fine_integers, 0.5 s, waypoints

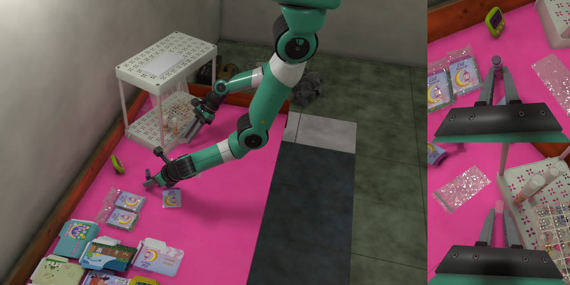R 364 -41 36, 45 43 -79, 72 -70 3, 18. L 421 210 33, 66 -24 -71, -35 -94 0, 17. Base. Camera -69 1199 1162, 19 -73 -66, -96 -27 1
36378,-4125,3646,-25465,-10937,-8984,1821,42052,20990,3271,27430,-4937,11340,1702,0,0,0

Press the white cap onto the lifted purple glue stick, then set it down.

36898,594,8213,-20413,-21690,-10927,700,41786,19887,4379,27003,-5725,11133,700,-29,38,0
